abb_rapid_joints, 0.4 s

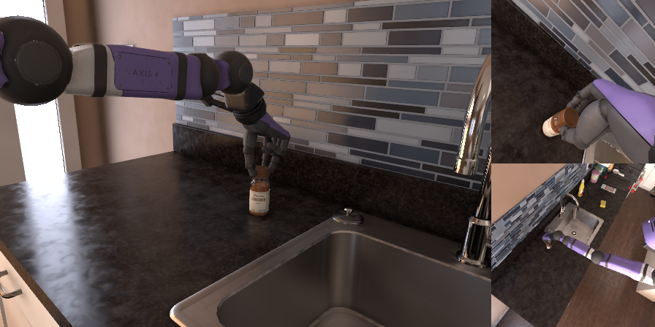R joints 0 57 36 -1 -57 0, 772 19 104, -2 0 -100, 100 2 -2, 32, tips 15 20 122, 24 67 123, 6 67 123, -8 28 64, -17 31 56. Torso joints 371. Camera 190 -484 341, 70 66 -28, 69 -72 2
MoveAbsJ [0.1,57.1,36.1,-1.5,-57.1,0.5], vmax, fine, tool0;
g_MoveTo 31.5;
Set_thumb [14.9,20.4,121.6];
Set_index [23.9,66.9,122.8];
Set_middle [5.6,66.8,122.8];
Set_ring [-7.9,28.4,64.3];
Set_little [-17.1,30.8,56.1];
Set_torso [370.8];

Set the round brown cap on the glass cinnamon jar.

MoveAbsJ [0.1,57.0,36.0,-1.5,-57.0,0.5], vmax, fine, tool0;
g_MoveTo 38.1;
Set_thumb [14.8,15.9,121.6];
Set_index [24.1,70.4,122.6];
Set_middle [5.6,70.2,122.5];
Set_ring [-7.8,28.4,63.5];
Set_little [-16.5,30.9,57.3];
